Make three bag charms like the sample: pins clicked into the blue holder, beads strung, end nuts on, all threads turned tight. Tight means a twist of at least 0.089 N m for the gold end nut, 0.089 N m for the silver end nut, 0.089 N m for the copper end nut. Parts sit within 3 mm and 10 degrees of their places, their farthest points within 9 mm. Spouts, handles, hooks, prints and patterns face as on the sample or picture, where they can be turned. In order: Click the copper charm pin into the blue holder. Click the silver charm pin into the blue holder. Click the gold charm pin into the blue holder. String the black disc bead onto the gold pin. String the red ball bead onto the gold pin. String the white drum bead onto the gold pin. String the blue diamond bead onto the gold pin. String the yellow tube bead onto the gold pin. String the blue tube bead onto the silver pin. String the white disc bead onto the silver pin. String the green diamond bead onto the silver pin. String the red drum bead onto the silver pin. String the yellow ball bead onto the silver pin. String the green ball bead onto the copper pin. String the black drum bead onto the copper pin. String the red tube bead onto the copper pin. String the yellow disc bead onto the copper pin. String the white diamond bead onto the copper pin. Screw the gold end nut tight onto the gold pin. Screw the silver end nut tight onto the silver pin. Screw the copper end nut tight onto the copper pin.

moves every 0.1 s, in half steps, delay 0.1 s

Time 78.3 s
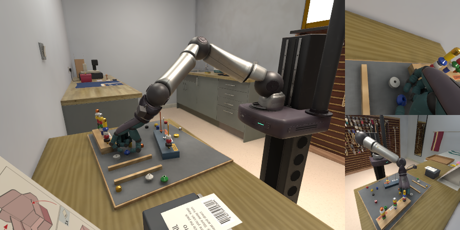C517 R459580396499599490401500513015t517526606i518568607m506544574r490540566l479539559e530490468

Rt500501500i500495500
Rt500503500i501495500
Rt500504500i501495500
Rt500504500i501495500
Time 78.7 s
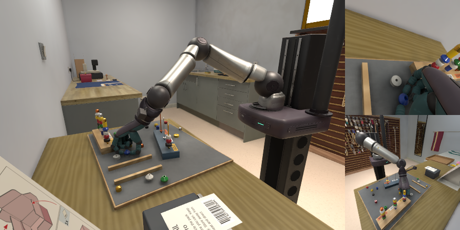C517 R459582396498599489401500513011t517528606i518563608m506544574r490540566l479539559e530491468

Rt500500499i500499499
R501500502t500502498i500497497m500500497r500500498l500500498
Rr500500497
Rt501504499i501496499m500500497l501500497
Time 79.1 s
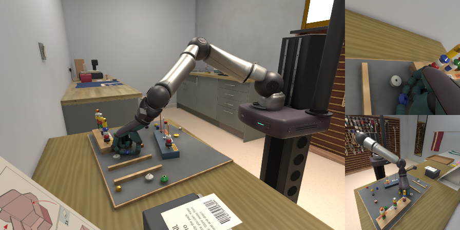C517 R459582396498599489401500513009t517528606i518562608m506544573r490540565l479539559e530491468

R501494502i501496499m500500497r500500497
R503476501500496500500m500500497r500500497l501501498
R505452502500492500500m500500497l500500498e512482514
R515424503500480500500m500500497r500500497l500500498e522468531
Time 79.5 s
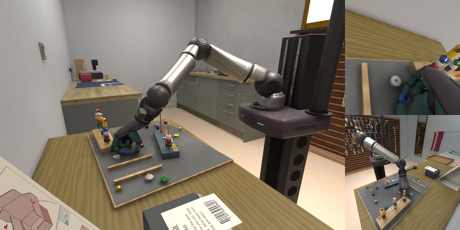C517 R459581396499599489401500513008t518530606i518562608m507544569r490540562l479540556e530490468

R531406503500468500500m500500497r500501497l500500498e534458548
R553404505500458500500e544452558
R575414504500454500500e550452564
R593430503500454500500m500501499r500501499l500501499e552456565
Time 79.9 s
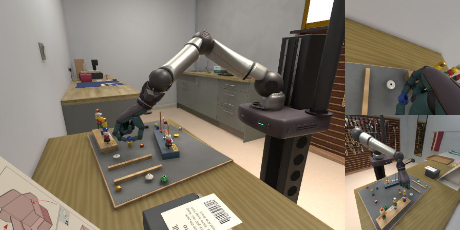C517 R464566396500599490400500497007t518530607i518562608m507544566r490541558l479540554e536483475

R603442504500454500500e552464565
R608452504500456500500e551472563
R603458504500458500500e548482560
R589470503499464498500
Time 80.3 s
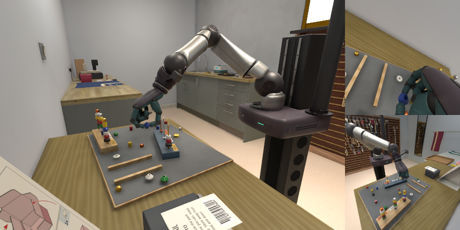C517 R481555397502600490405499469008t518530607i518562608m507545565r490542558l478541553e546476486

R568482503499472498500
R539492501499484498500
R519496501
hold
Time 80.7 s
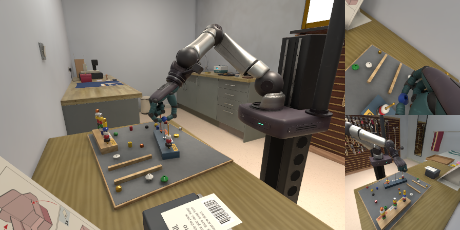C517 R493551397504599491412499453008t518530607i518562608m507545565r490542558l478541553e551474494

hold
hold
R508500498
R513504495
R513504495
